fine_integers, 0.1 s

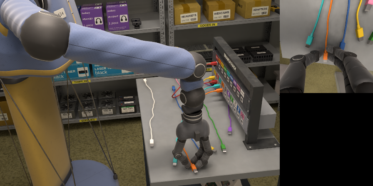R 784 -453 23, 1 -2 -100, 90 43 0, 8, tips 0 -20 177, 15 7 178, -15 15 178. Base. Camera 882 -1336 802, -25 83 -49, 96 25 -7
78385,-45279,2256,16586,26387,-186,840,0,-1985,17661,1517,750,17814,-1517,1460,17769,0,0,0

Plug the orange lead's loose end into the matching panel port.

78249,-45297,1851,16563,26381,-246,0,0,-785,17261,1517,-150,17414,-1517,660,17469,-15,-4,-4
